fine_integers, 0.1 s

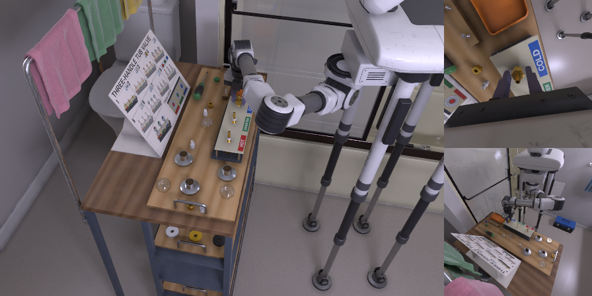R 573 -120 93, 0 0 -100, -92 40 0, 31. Camera 663 1103 1096, -2 -69 -72, -100 1 2
57329,-12027,9268,17253,-26242,40,3148

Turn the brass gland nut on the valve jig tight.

57273,-12105,9278,23295,-21080,24,3148
